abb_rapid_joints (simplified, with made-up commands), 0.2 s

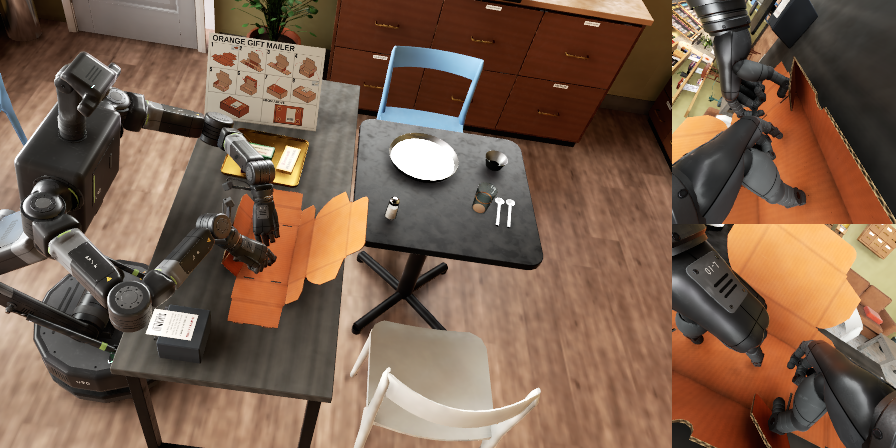R joints 89 37 -84 107 49 -73 76, 558 -85 32, 0 14 -99, 100 2 0, 30, tips 16 16 107, 16 78 107, 6 44 75, -10 41 66, -21 39 60. L joints 76 25 -64 86 75 -66 -31, 569 16 16, 18 3 -98, -17 99 0, 59, tips 15 3 124, 15 -98 125, 6 -44 74, -10 -40 66, -22 -39 59. Torso joints 174. Base. Camera 738 -1106 1385, 2 67 -74, 99 11 13
T_ROB_R: MoveAbsJ [89.2,36.9,-84.0,106.8,48.6,-72.5,75.5], v10, fine, tool0;
T_ROB_R: g_MoveTo 30.1;
T_ROB_R: Set_thumb [16.0,15.8,106.9];
T_ROB_R: Set_index [15.9,77.8,107.4];
T_ROB_R: Set_middle [6.0,44.0,74.6];
T_ROB_R: Set_ring [-9.8,40.6,66.1];
T_ROB_R: Set_little [-20.9,38.7,59.8];
T_ROB_L: MoveAbsJ [76.1,24.8,-63.7,86.5,75.4,-66.0,-30.8], v10, fine, tool0;
T_ROB_L: g_MoveTo 59.1;
T_ROB_L: Set_thumb [15.1,3.2,124.3];
T_ROB_L: Set_index [15.2,-98.2,125.3];
T_ROB_L: Set_middle [6.2,-43.5,74.2];
T_ROB_L: Set_ring [-9.9,-40.3,65.7];
T_ROB_L: Set_little [-21.7,-38.8,59.1];
Set_torso [174.4];
Set_base [0.0,0.0,0.0];

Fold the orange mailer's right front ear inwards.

T_ROB_R: MoveAbsJ [89.6,37.2,-83.6,105.7,49.5,-72.0,74.2], v40, fine, tool0;
T_ROB_R: Set_thumb [17.7,16.0,106.9];
T_ROB_R: Set_index [15.7,77.7,107.4];
T_ROB_R: Set_middle [5.9,44.0,75.2];
T_ROB_R: Set_ring [-9.8,40.6,65.4];
T_ROB_R: Set_little [-20.6,38.6,59.8];
T_ROB_L: MoveAbsJ [74.7,25.1,-63.9,85.7,75.5,-65.0,-32.1], v60, fine, tool0;
T_ROB_L: g_MoveTo 57.9;
T_ROB_L: Set_thumb [16.9,2.1,124.6];
T_ROB_L: Set_index [15.2,-97.3,125.4];
T_ROB_L: Set_middle [6.2,-43.5,74.8];
T_ROB_L: Set_ring [-10.0,-40.4,65.7];
T_ROB_L: Set_little [-21.5,-38.8,59.1];
Set_torso [173.5];
Set_base [0.0,-0.1,0.0];
